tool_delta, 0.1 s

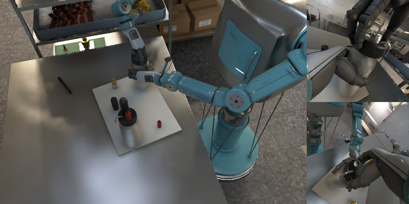R -92 857 876, 0 100 0, 45 0 -89, 64, tips 15 7 124, 24 85 125, 6 86 125. L -94 945 887, -26 43 86, 96 0 29, 74, tips 16 -6 124, 21 -101 126, 5 -90 126. Base. Camera 1888, -3 81 59, 100 3 0

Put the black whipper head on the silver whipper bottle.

R500500500500501501486t501510499i500495500m500496499 L496500501500499500486t499475497i500509503m500512500 B500500500
